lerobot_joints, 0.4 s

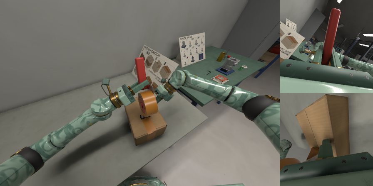R joints 74 39 -77 87 -94 81 -3, 487 -99 128, -19 62 -76, 23 -72 -65, 0. L joints 39 29 -52 116 -43 4 -67, 465 -40 316, 40 -86 32, -87 -25 42, 22. Torso joints 313. Base. Head -3 46. Camera 155 -4 570, 70 -4 -72, -5 -100 0
{"right_j1.pos": 73.8, "right_j2.pos": 39.4, "right_j3.pos": -76.7, "right_j4.pos": 87.4, "right_j5.pos": -94.2, "right_j6.pos": 81.4, "right_j7.pos": -2.6, "right_grip.pos": 0, "left_j1.pos": 39.0, "left_j2.pos": 29.4, "left_j3.pos": -52.1, "left_j4.pos": 116.3, "left_j5.pos": -43.0, "left_j6.pos": 3.7, "left_j7.pos": -67.2, "left_grip.pos": 20, "t1.pos": 312.9, "forward.pos": 0.0, "left.pos": 0.0, "turn_left.pos": 0.0, "pan.pos": -3.1, "tilt.pos": 45.9}

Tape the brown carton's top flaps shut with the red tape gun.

{"right_j1.pos": 73.5, "right_j2.pos": 39.0, "right_j3.pos": -77.3, "right_j4.pos": 87.0, "right_j5.pos": -94.8, "right_j6.pos": 81.2, "right_j7.pos": -2.4, "right_grip.pos": 0, "left_j1.pos": 40.8, "left_j2.pos": 28.0, "left_j3.pos": -49.3, "left_j4.pos": 109.3, "left_j5.pos": -41.4, "left_j6.pos": 8.4, "left_j7.pos": -65.7, "left_grip.pos": 0, "t1.pos": 312.2, "forward.pos": 0.0, "left.pos": 0.0, "turn_left.pos": 0.0, "pan.pos": -3.1, "tilt.pos": 45.8}
